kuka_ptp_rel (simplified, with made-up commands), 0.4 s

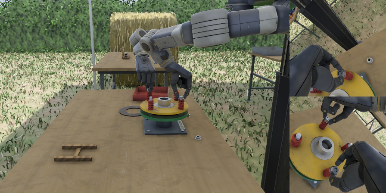R joints 29 75 -86 70 109 -73 -69, 503 -55 155, 0 0 -100, -23 97 0, 14, tips 15 26 124, 15 67 125, 6 44 74, -10 40 66, -22 39 60. L joints 18 84 -98 76 119 -97 -117, 383 61 156, 0 -1 -100, 100 10 -1, 3, tips 12 -34 124, 18 -60 126, 7 -45 64, -10 -43 57, -22 -42 52. Torso joints 643. Base. Camera 552 992 424, -3 -96 -28, -100 3 -1

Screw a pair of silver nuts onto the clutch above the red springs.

R: PTP_REL {A1 -0.16, A2 0.34, A3 0.22, A4 -0.13, A5 0.21, A6 -0.28, A7 0.16}
R: GRIP(14.5)
L: PTP_REL {A1 -4.39, A2 1.35, A3 -1.04, A4 -1.53, A5 -1.87, A6 -5.21, A7 -10.52}
L: GRIP(0.0)
L: SET_thumb({thumb_x 1.5, thumb_y -0.2, thumb_z -0.3})
SET_torso({t1 -3.3})
